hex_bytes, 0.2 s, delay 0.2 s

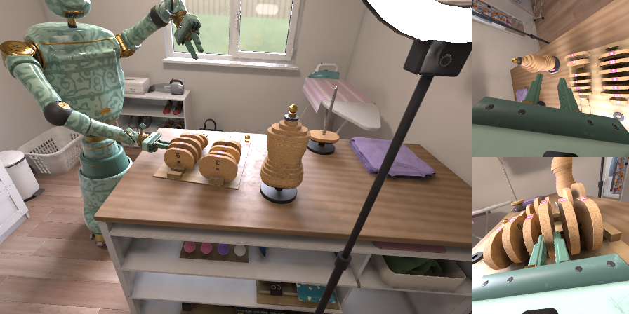R -270 571 978, 98 9 -18, -18 0 -98, 15. L -137 158 972, 45 69 -56, -58 70 41, 30. Base. Camera 1443, 2 53 85, 100 -5 0

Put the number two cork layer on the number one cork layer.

88B8057ED800800800FFF800800800800800800B98800800800
